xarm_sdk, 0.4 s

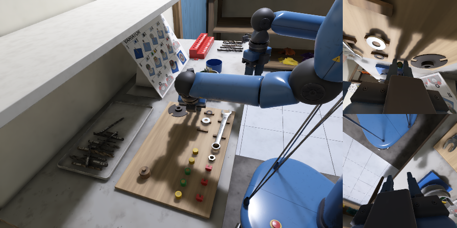R 335 -103 91, 0 0 -100, 49 87 0, 39. L 487 98 30, 16 -55 -82, 96 28 0, 17. Base. Camera 164 693 544, 47 -62 -62, -84 -54 -9
right.set_servo_cartesian([334.8, -102.7, 91.3, -180.0, 0.1, 150.7])
right.set_gripper_position(356)
left.set_servo_cartesian([486.9, 98.0, 30.5, -179.9, 35.1, 106.5])
left.set_gripper_position(152)
base.move(0.0, 0.0, 0.0)

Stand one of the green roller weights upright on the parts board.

right.set_servo_cartesian([334.6, -102.8, 91.3, -180.0, 0.1, 150.7])
right.set_gripper_position(239)
left.set_servo_cartesian([486.0, 98.3, 28.5, -179.9, 35.0, 106.5])
left.set_gripper_position(287)
base.move(-0.1, 0.1, 0.0)
